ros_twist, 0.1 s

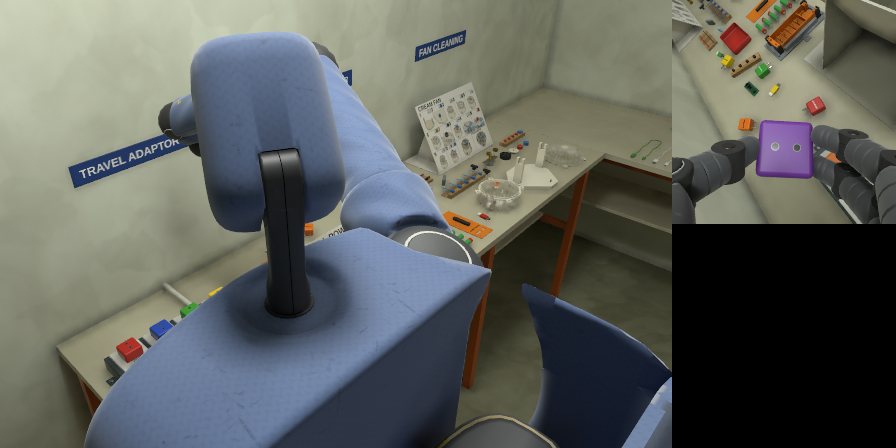R 911 -647 328, -8 -62 -78, -68 60 -41, 43, tips 0 -32 176, 15 33 178, -15 34 178. Base. Camera -246 242 1134, 59 -60 -54, -72 -69 -1

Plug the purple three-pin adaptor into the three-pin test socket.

twist: {linear: {x: -0.005, y: 0.158, z: -0.212}, angular: {x: 0.19, y: 0.58, z: 0.92}}
gripper: {position: 0.028}
thumb: {thumb_x: 0.000, thumb_y: 0.000, thumb_z: 0.000}
index: {index_x: 0.000, index_y: 0.000, index_z: 0.000}
middle: {middle_x: 0.000, middle_y: 0.000, middle_z: 0.000}
cmd_vel: {linear: {x: 0.000, y: 0.000}, angular: {z: 0.00}}
